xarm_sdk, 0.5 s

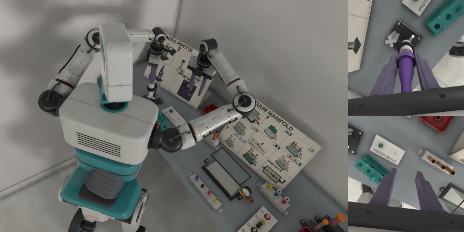R 444 -268 265, 0 0 -100, -27 -96 0, 42. L 532 -23 191, 0 0 -100, -99 -12 0, 37. Base. Camera -577 -281 1154, 67 6 -74, 26 -95 16
right.set_servo_cartesian([444.2, -267.9, 264.7, 179.9, -0.1, -15.4])
right.set_gripper_position(276)
left.set_servo_cartesian([532.3, -23.3, 190.7, -179.8, 0.0, -83.1])
left.set_gripper_position(243)
base.move(0.0, 0.0, 0.0)

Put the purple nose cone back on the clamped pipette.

right.set_servo_cartesian([444.1, -267.8, 264.7, 179.9, -0.1, -15.4])
left.set_servo_cartesian([532.3, -23.5, 178.8, -179.8, 0.0, -83.1])
left.set_gripper_position(1)
base.move(-0.3, 0.0, 0.0)
